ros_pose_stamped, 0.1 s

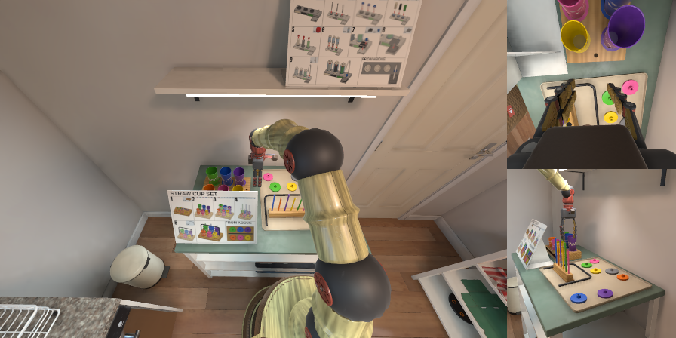R 640 174 187, 0 0 -100, 100 -4 0, 68. Base. Camera 57 194 916, 67 0 -75, 1 -100 0
pose: {position: {x: 0.6399, y: 0.1737, z: 0.1871}, orientation: {x: -0.722, y: -0.692, z: 0.001, w: 0.003}}
gripper: {position: 0.0684}
base: {forward: 0.0000, left: 0.0000, turn_left: 0.000}

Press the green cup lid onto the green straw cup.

pose: {position: {x: 0.6647, y: 0.1288, z: 0.1581}, orientation: {x: -0.722, y: -0.692, z: 0.004, w: -0.001}}
gripper: {position: 0.0360}
base: {forward: 0.0001, left: 0.0002, turn_left: 0.000}
